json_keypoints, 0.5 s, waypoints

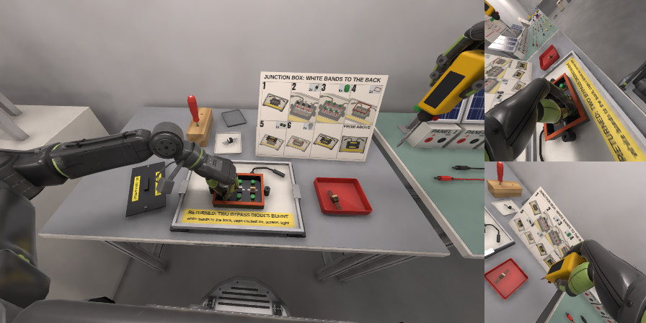R 454 -378 331, 0 0 -100, 94 34 0, 36, tips 17 21 124, 21 71 126, 4 72 125, -13 67 121, -28 67 109. L 362 73 40, 2 -4 -100, -2 100 -4, 0, tips 15 -43 125, 24 -51 125, 6 -52 125, -10 -42 59, -21 -40 54. Base. Head 4 48. Camera 99 4 480, 66 4 -75, 7 -100 0
{"right": {"points": [454.0, -378.0, 451.1, 427.3, -387.5, 331.2, 479.9, -368.5, 331.1], "thumb": [16.6, 20.7, 124.3], "index": [21.4, 71.5, 125.7], "middle": [4.2, 71.7, 125.3], "ring": [-12.5, 66.9, 121.4], "little": [-27.7, 67.3, 109.4]}, "left": {"points": [359.5, 77.7, 160.1, 361.5, 83.1, 39.8, 361.8, 63.1, 40.6], "thumb": [14.9, -42.6, 124.6], "index": [24.0, -50.6, 125.0], "middle": [5.7, -51.7, 124.9], "ring": [-10.2, -41.6, 59.5], "little": [-21.5, -40.3, 54.2]}, "base": [0.0, 0.0, 0.000], "head": [0.065, 0.844]}

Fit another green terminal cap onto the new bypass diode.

{"right": {"points": [455.0, -378.9, 451.6, 435.4, -385.8, 331.7, 473.9, -371.9, 331.6], "thumb": [18.1, 54.6, 112.4], "index": [20.8, 52.0, 120.2], "middle": [4.6, 59.7, 121.3], "ring": [-11.7, 61.8, 120.4], "little": [-27.6, 67.2, 109.4]}, "left": {"points": [360.1, 76.8, 169.2, 361.2, 89.7, 48.6, 361.8, 54.7, 50.0], "thumb": [14.7, -31.7, 124.5], "index": [23.8, -61.8, 125.1], "middle": [5.9, -61.7, 125.8], "ring": [-10.1, -41.5, 63.2], "little": [-20.5, -38.8, 58.9]}, "base": [0.1, 0.1, 0.000], "head": [0.068, 0.843]}
